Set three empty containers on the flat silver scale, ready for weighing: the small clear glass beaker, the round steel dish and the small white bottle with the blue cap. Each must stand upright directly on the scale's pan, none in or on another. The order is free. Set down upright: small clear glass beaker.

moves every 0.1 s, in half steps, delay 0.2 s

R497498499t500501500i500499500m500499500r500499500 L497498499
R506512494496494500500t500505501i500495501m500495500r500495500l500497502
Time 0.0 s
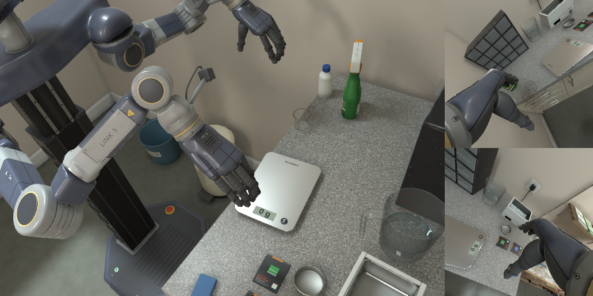C548 R477648357500600500579500439096t515488623i521606624m504606625r487607622l472604602e395632337 L497654466500600500421500561096t515512623i521394624m504394625r487393622l472396602e444654530

R519532488491484501500i500494501
R527546483487476501500t500505501m500495500r500495500l500497502
R532550480486470500500t500505501i500498500m500499500l500497501
R532552480484468501500t500510502i500496501m500499500l500498501
R530550481484470501500t499500500i500499500m500498500
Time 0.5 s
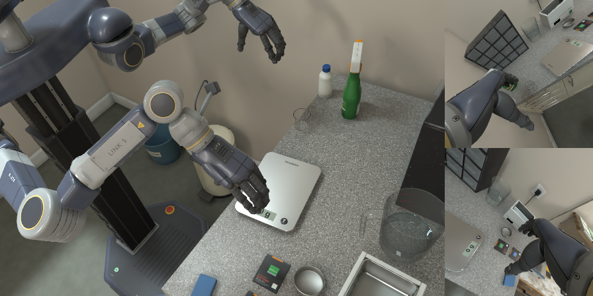C548 R482656354499600492587497451091t515494624i521599625m504601625r488601622l472601604e395635337 L497654466500600500421500561096t515512623i521394624m504394625r487393622l472396602e444654530

R528548484484470501500t500497499i500501500l500499501 L496498500
R528548484484468501500m500499500l500499500e496518498
R527546483484468501500
R526546481484470501500l500501500
R527546483484470501500
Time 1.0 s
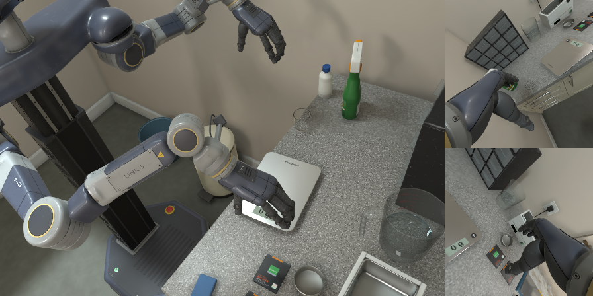C548 R492670349502597477598494480089t515495624i521599626m504599625r488600622l472597606e395642336 L497654466500600500421500561096t515512623i521394624m504394625r487393622l472396602e444654530

R527546483484468501500
R529548482484468501500
R528550480484470501500
R526550478483470499500
R526554478483468499500
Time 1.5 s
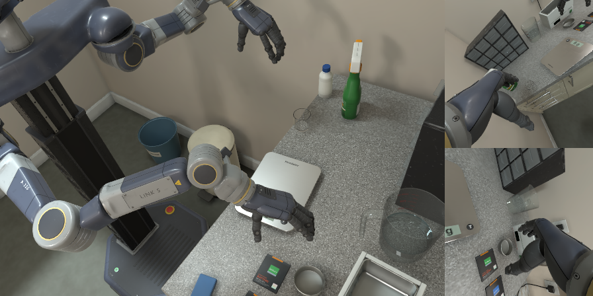C548 R501683343508593463599495511089t515495624i521599626m504599625r488600622l472599605e395648338 L497654466500600500421500561096t515512623i521394624m504394625r487393622l472396602e444654530

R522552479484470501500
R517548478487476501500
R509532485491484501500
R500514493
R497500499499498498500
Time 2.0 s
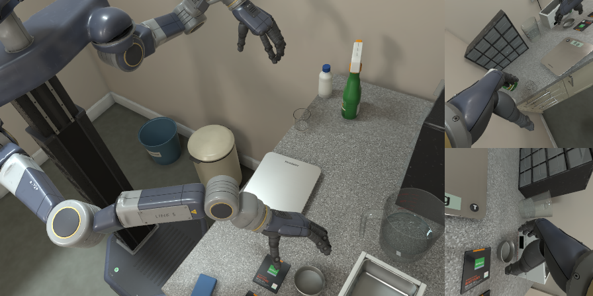C548 R508697337518587454593500536089t515495624i521599626m504599625r488600622l472599605e397654342 L497654466500600500421500561096t515512623i521394624m504394625r487393622l472396602e444654530

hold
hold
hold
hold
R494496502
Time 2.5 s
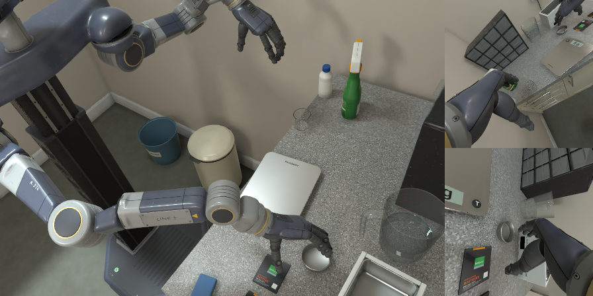C548 R508698336519586454592500538089t515495624i521599626m504599625r488600622l472599605e397655343 L497654466500600500421500561096t515512623i521394624m504394625r487393622l472396602e444654530

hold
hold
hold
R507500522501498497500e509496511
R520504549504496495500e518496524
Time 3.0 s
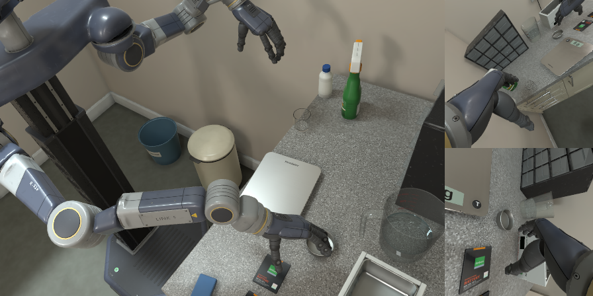C548 R508698336519586454592500538089t515495624i521599626m504599625r488600622l472599605e397655342 L497654466500600500421500561096t515512623i521394624m504394625r487393622l472396602e444654530

R530508569505496492500
R536518574504494491500
R534534554504494491500
R528546522503496493500t500505500i500496500m500496500r500496500l500499500
R518542498t500506500i500490500m500495500r500490500l501493503
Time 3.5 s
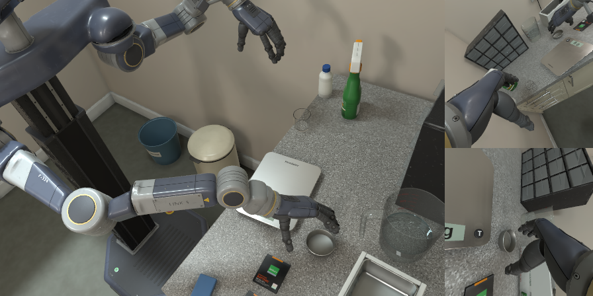C548 R516702352526586457590493542089t515495624i521599626m504599625r488600622l472599605e402655350 L497654466500600500421500561096t515512623i521394624m504394625r487393622l472396602e444654530

R508528490t500506500i500496500m500495500r500495500l500495503
R500512493t500506500i500497500m500495500r500495500l500494503
R494502499499500498500i500497500m500495500l500498501
Rt500504501i500498500m500499500l500499501
Rt500509500i500496500m500498500r500495500l500496501
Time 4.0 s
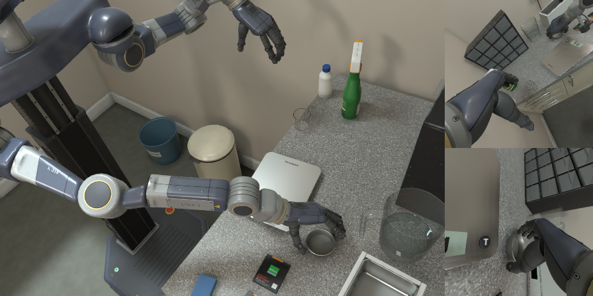C548 R521710352528586458590491543073t515503624i521591626m504592625r488591622l472592608e406657360 L497654466500600500421500561096t515512623i521394624m504394625r487393622l472396602e444653530

Rt500504500m500495500l500494501
Rt500503500i500497500r500495500l500494500
Rt500504500i500496500m500495500r500495500l500495500
R496496500t500499500m500501500r500495500l500495500
Ri500496500m500501500r500495500l500495500
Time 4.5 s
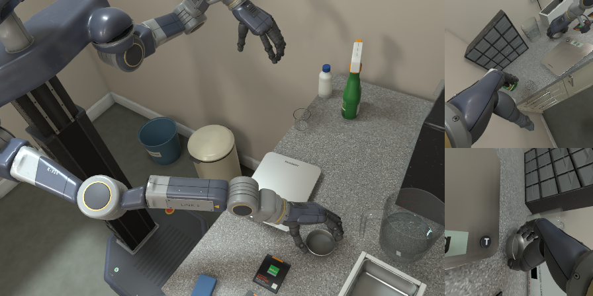C548 R521710352529586458590491543062t515509625i521586626m504587625r488585622l472584609e406658360 L497654466500600500421500561096t515512623i521394624m504394625r487393622l472396602e444654530

Rt500504500i500499500m500498500r500499500l500501500
R496498500t500512500i500498500m500496500
R496494500t501517499i500495500m500495500
R496476500t501514499i500494500
R494458499t501513498i499491499m500494499r500499500l500499500
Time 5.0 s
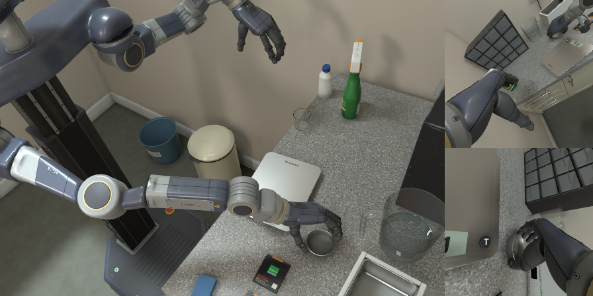C548 R521710352529586458590491543060t515511625i521585626m504586625r488581622l472583609e406657360 L497654466500600500421500561096t515512623i521394624m504394625r487393622l472396602e444654530

R493448500t500513498i499488499m500495499r500498500l500498500
R493448500l500498500
R496466500
hold
hold
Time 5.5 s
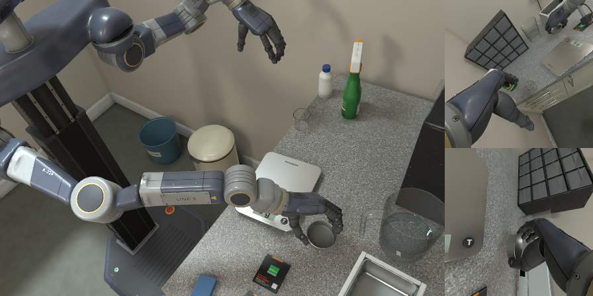C548 R521699351529586458590491543057t515512624i521585625m503583625r488579622l472581609e405654356 L497654466500600500421500561096t515512623i521394624m504394625r487393622l472396602e444654530

hold
hold
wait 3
R482498521499500498500
R468496547498500497500e478510462
R457496566495500496500e479508464
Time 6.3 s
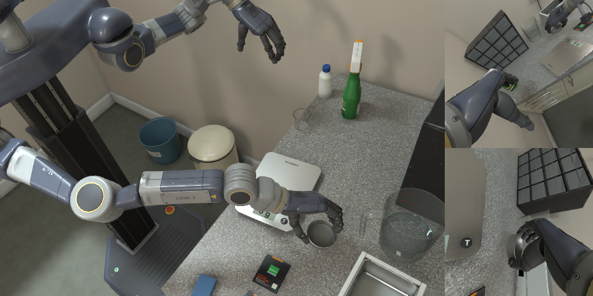C548 R521699352529586458590491543057t515512624i521585625m503583625r488579622l472581609e406653356 L497654466500600500421500561096t515512623i521394624m504394625r487393622l472396602e444654530

R451496576494500494500e480510472
R450496582493498493500
R450496584493498493500
R451500583494500494500
R452508581494500494500
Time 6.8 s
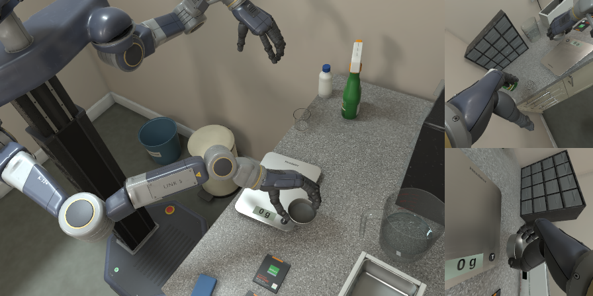C548 R510698369533582454589489544057t515512624i521585625m503583625r488579622l472581609e400657347 L497654466500600500421500561096t515512623i521394624m504394625r487393622l472396602e444654530

R457520570494500494500e502518515
R466530555495500496500
R481532529
R491526508
R497514499
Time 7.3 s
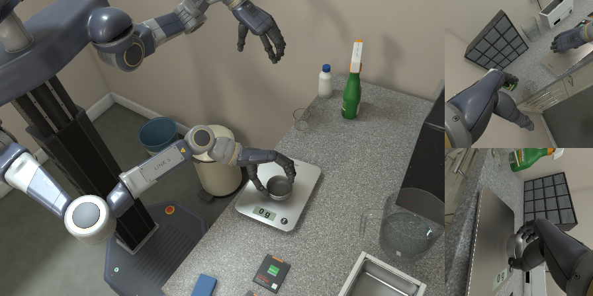C548 R499702389538577449588487545057t515512624i521585625m503583625r488579622l472581609e399663349 L497654466500600500421500561096t515512623i521394624m504394625r487393622l472396602e444653530

hold
hold
Rt502514499m501497500
R497500499499500498500
Rt501507500i499495500m501498500
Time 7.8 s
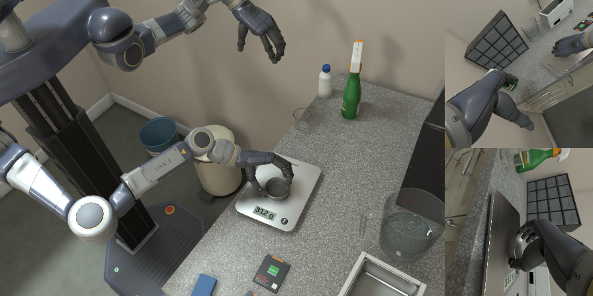C548 R499706390538577449588487545057t514512624i521585625m503583625r488579622l472581609e399665350 L497654466500600500421500561096t515512623i521394624m504394625r487393622l472396602e444653530

R497498499500498500500t499500500i499500500m499500500
Rt500499500i500501500m500502500r500502500l500502500
Rt500497500i500503500m500503500r500503500l500503500
Rt500496500i500504500m500504500r500505500l500503500
Rt501491500i500507500m500508500r500512500l500508499
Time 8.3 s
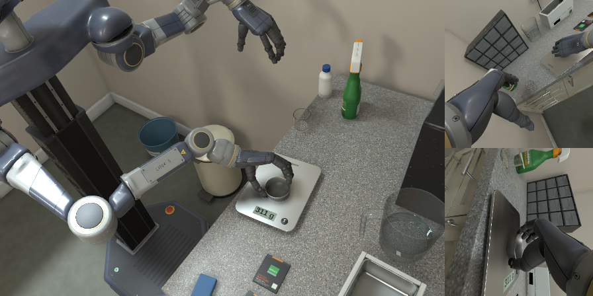C548 R499706390538577449588487546060t514511624i521587625m503584625r488579622l472582609e399665350 L497654466500600500421500561096t515512623i521394624m504394625r487393622l472396602e444653530

Rt501486500i500512500m500513500r500515500l500513497
Ri500508500r500513500
Ri500503500l500506498
Rt500498500r500503500l500503498
hold
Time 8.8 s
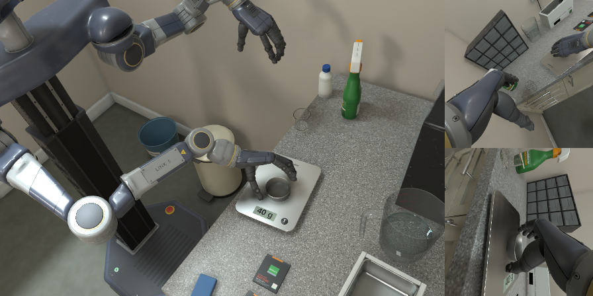C548 R499706390538577449588487546087t515497625i521600626m503598625r488596622l472596607e399665350 L497654466500600500421500561096t515512623i521394624m504394625r487393622l472396602e444653530

hold
R487476513 L516520492496492500500t500492501i500508501m500508500r500508500l500506503
R475452523 L539544482492482503500t500489501i500512501m500512500r500512500l500509505
R462434508e499474479 L551560477489474505500t500487501i500512500m500512500r500512500
R453426482500502500500e487470461 L559566474486470504500t500495500i500504500m500505500r500505500l501506503
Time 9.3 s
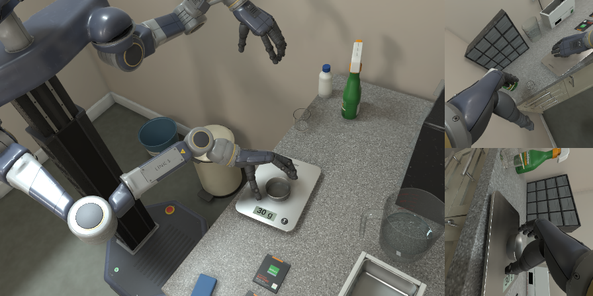C548 R498704391538577449588487546090t515495625i521599626m503599625r488599622l473596607e399664350 L499655465499600499419500559096t515510624i521397625m504396625r488395622l472397603e444655529

R448422460e475474450 L560568471484468505500m500501500r500504500
R448424445e470470446 L558570472484466505500t500494500i500504500m500502500
R450430440 L557574473484466505500t500498500i500502500m500503500
R451432439 L552576474486468504500t500494500i500503500m500502500
R453430438 L538568478488474503500t500501500i500499500m500501500e501536476
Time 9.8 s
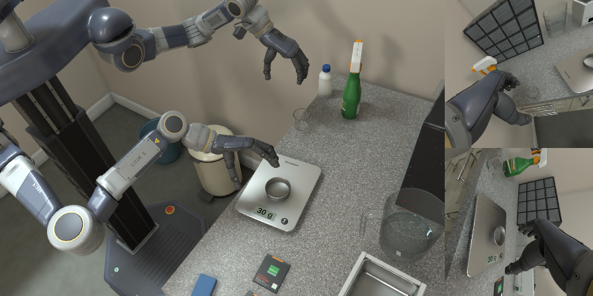C548 R486684386538577449588486545090t515495625i521599626m503599625r488599622l473596607e394657339 L515674457496599485406501534075t515498624i521408625m504407625r488408622l473408608e447666523

R454434439 L523556483491480501500e496528483
R460444449 L506530491496488500500i500499500
R469458463 L498508497
R482478479
R493492493
